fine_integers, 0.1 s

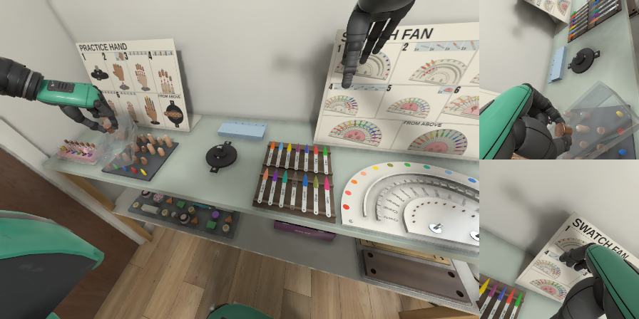R 601 4 256, 0 0 -100, 100 0 0, 96, tips 15 -12 123, 21 106 124, 4 106 125, -13 107 122, -28 104 102. L 385 533 162, 20 11 -97, -66 75 -5, 5, tips 16 -32 124, 16 -59 125, 6 -45 63, -11 -43 56, -22 -42 51. Camera 182 37 402, 61 35 -71, 40 -91 -10
60132,382,25625,-22203,-22206,14,9600,1496,-1202,12307,2110,10563,12425,395,10632,12533,-1254,10667,12163,-2814,10435,10223,38500,53272,16219,-10293,27213,424,501,1559,-3203,12379,1573,-5917,12480,648,-4491,6269,-1053,-4314,5587,-2213,-4191,5111

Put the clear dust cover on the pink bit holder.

60184,379,25668,-22227,-22194,8,9600,1492,-1200,12307,2113,10562,12425,393,10631,12533,-1256,10666,12164,-2816,10434,10224,36816,57196,16383,-12568,26082,729,0,1631,-4146,12150,1773,-4996,12182,644,-4496,6266,-1074,-4344,5558,-2143,-4109,5089
